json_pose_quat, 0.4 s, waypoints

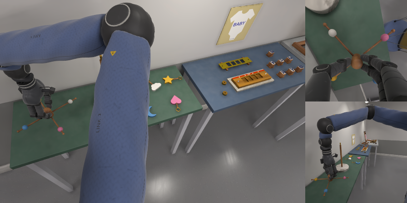R 611 264 132, 0 1 -100, -98 -20 0, 23, tips 0 -24 176, 15 21 177, -15 23 178. Base. Camera 247 -264 862, 59 7 -80, 21 -98 6
{"arm": {"position": [0.611, 0.264, 0.132], "rotation": [0.003, -0.775, 0.632, 0.001], "gripper": 0.023, "thumb": [0.000, -0.024, 0.176], "index": [0.015, 0.021, 0.177], "middle": [-0.015, 0.023, 0.178]}, "base": [0.000, 0.000, 0.000]}

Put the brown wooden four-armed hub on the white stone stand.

{"arm": {"position": [0.641, 0.235, 0.214], "rotation": [0.003, -0.665, 0.747, 0.002], "gripper": 0.009, "thumb": [0.000, -0.016, 0.174], "index": [0.015, 0.016, 0.175], "middle": [-0.015, 0.016, 0.176]}}
